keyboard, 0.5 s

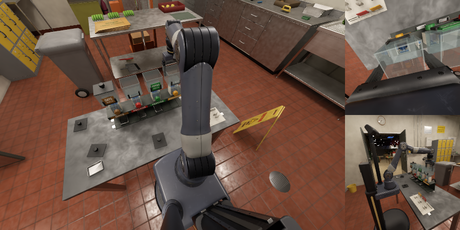R 4 445 624, 0 100 0, -91 0 -41, 100. Base. Head -24 56. Camera 751, 0 83 56, 100 0 0

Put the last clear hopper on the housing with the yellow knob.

> f1 z10
